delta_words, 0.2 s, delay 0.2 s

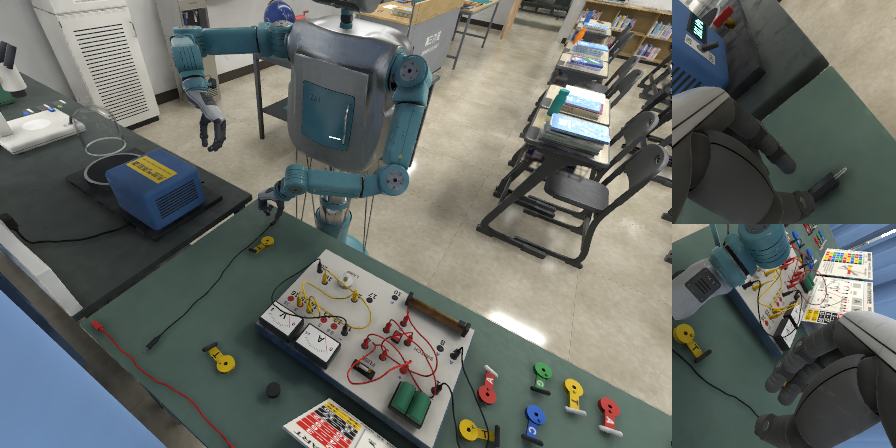R -317 491 818, -21 94 -27, 79 0 -61, 18, tips 15 30 124, 23 64 125, 7 63 125. L -155 745 822, 0 100 0, 89 0 -45, 10, tips 15 -29 124, 15 -64 125, 6 -44 75. Base. Camera 793, 6 68 73, 100 -8 0

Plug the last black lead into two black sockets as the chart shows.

R right 0 open 1t500500500i500500500m500500500 L left 1 down 11 tipaway 0 close 1t500500500i500500500m499500499 B500500500
